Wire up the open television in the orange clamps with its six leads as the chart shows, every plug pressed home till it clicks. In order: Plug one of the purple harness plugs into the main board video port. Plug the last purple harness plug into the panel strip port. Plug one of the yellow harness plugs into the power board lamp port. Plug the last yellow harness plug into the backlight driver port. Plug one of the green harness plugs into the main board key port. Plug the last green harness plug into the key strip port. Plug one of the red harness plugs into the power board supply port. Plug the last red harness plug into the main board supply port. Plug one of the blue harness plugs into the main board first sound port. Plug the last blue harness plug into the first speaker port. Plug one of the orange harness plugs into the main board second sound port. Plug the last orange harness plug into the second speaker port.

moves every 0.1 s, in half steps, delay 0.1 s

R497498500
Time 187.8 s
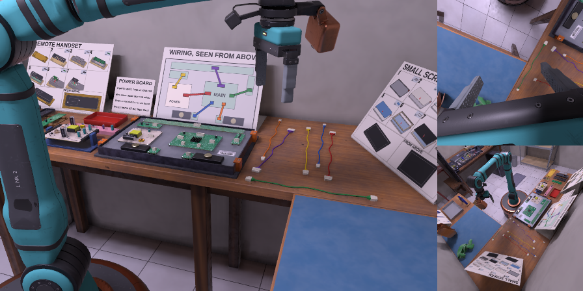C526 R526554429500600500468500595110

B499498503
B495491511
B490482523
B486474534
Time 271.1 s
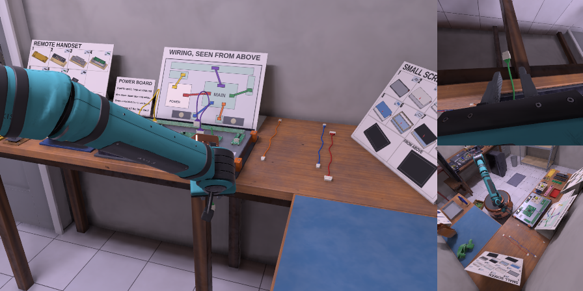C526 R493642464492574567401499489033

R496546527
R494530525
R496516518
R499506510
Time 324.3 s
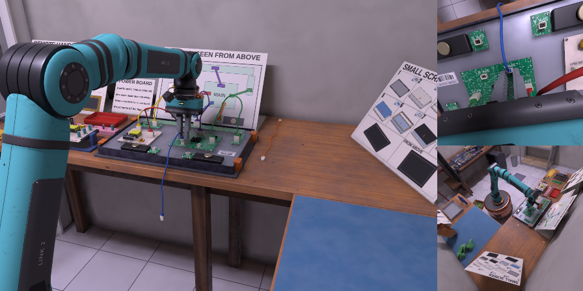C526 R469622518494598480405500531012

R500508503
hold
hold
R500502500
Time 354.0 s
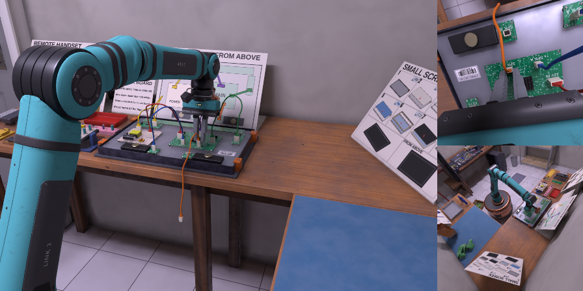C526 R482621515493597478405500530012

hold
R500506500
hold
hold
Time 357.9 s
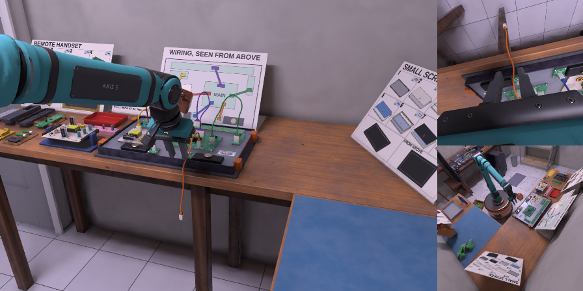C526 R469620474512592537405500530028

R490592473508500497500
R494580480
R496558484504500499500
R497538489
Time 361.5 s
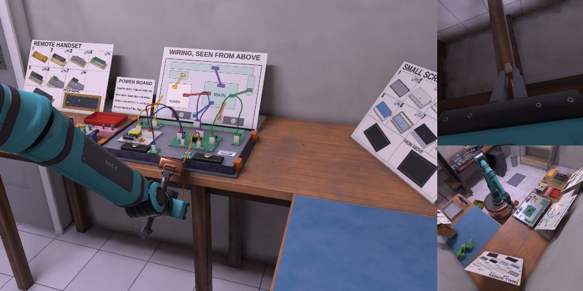C526 R470660475531566569409500542011

R496412490492506503500
R496390487490500504500
R496398487490494504500
R496418490492490506500
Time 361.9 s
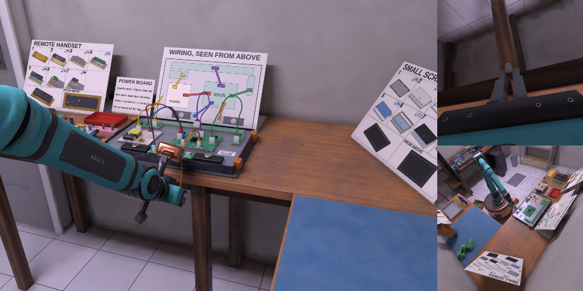C526 R469646474533570564410501545011

R496426493493486504500
R497430494494484503500
R497438494494480503500
R499456496497482503500
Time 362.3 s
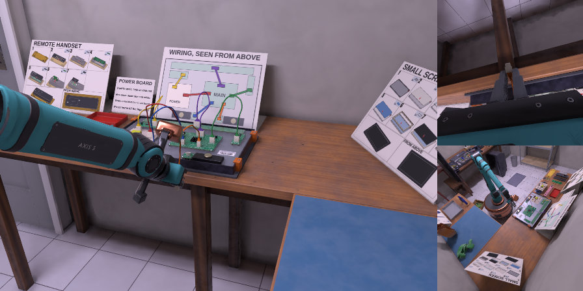C526 R469634473526573563407501538011

hold
hold
hold
R500488500497500500500
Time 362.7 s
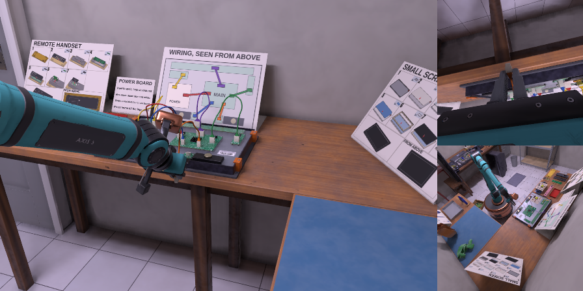C526 R469629472520574564405500530011

R500472503496500501500
R500448511493500501500
R503430523490500501500
R506418540487500504500
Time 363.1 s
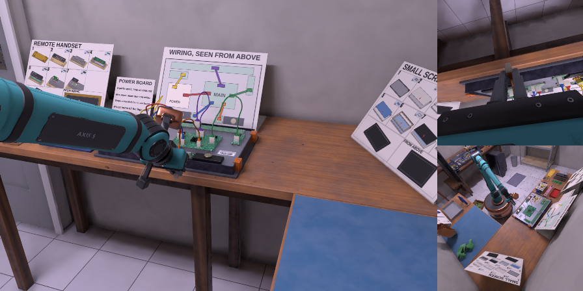C526 R469625473520576562405500530011

R510418558486500506500
R514440574487500504500
R518468581489500503500
R517498576492500503500
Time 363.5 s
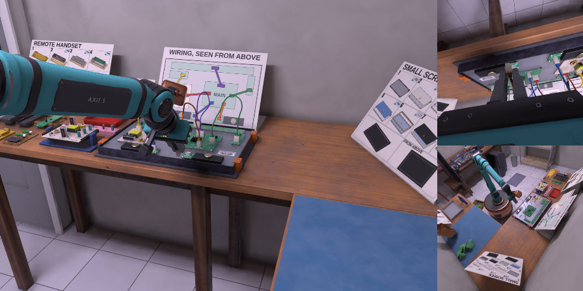C526 R470611483518581556405500530011

R515514564494500503500
R511518542
R508516525497500500500
R503508511
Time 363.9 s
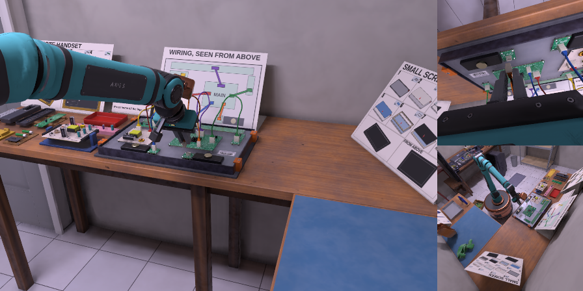C526 R474613495516584552405500530011

hold
hold
hold
R503510511501500501506
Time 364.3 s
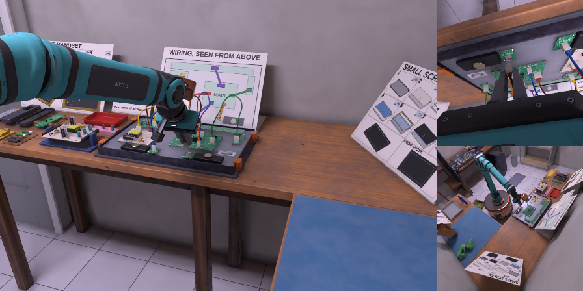C526 R474614497516585551405500530011

R506522520
R506528523
R504522516501500499500
R501516507
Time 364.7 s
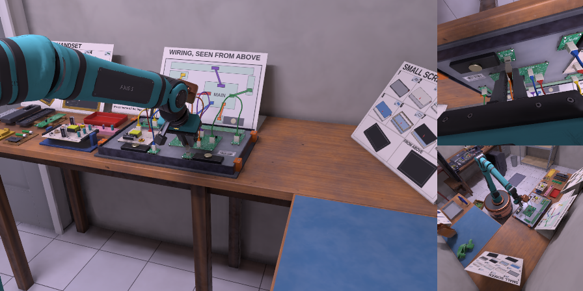C526 R475618500516584551405500530011

R500510503
R500506500
R500504503
R500504503
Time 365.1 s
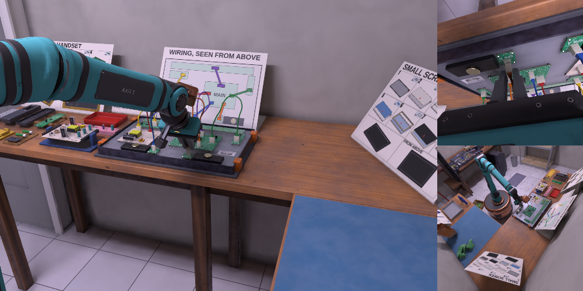C526 R475620501516584552405500531011

R500504503500500500506
R499504499500500500500
R497504492
R496504487
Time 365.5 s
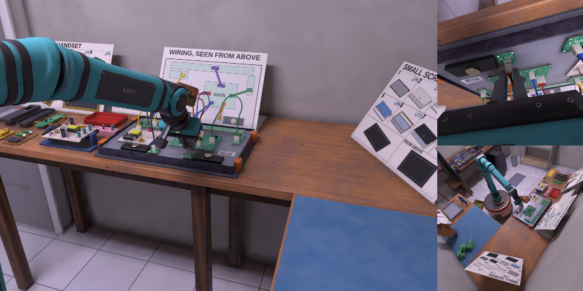C526 R475620501517584552405500531011

R494504483
R494506486
R496508490
R497508494
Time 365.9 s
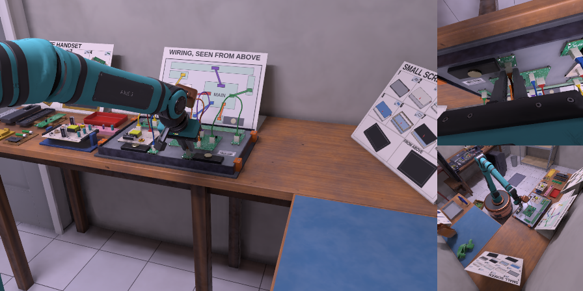C526 R475621500517584552405500531012

hold
hold
hold
R500508497499500501490
R500512497
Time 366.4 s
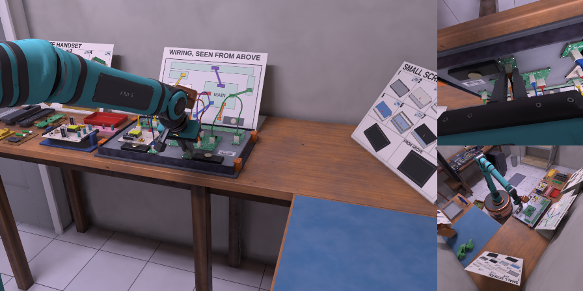C526 R475622499517584552405500531011

R499512499
hold
hold
hold
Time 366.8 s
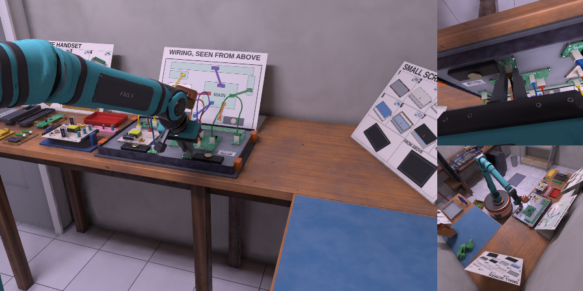C526 R475622499517584552405500530011

hold
R500504497
R500496497
hold
R499494499
hold
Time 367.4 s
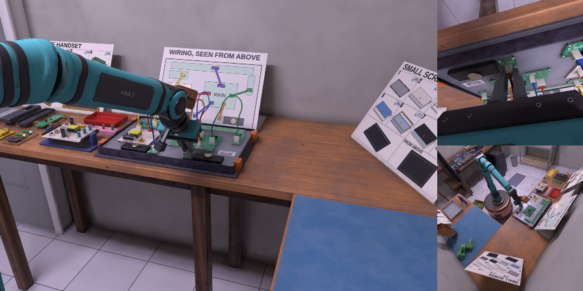C526 R475622499516584551405500531011

hold
R499494499500500500540
R500494497500500500540
R500496497500500500540
R500498497500500500528
